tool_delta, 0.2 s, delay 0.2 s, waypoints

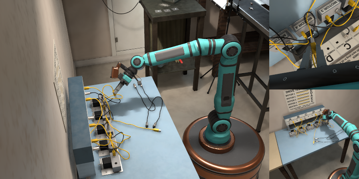R -164 1117 1507, -64 64 -42, 19 -40 -90, 12. Base. Camera 1283, -2 59 81, 100 4 0

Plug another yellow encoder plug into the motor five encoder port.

R454436508514481478488 B499500500
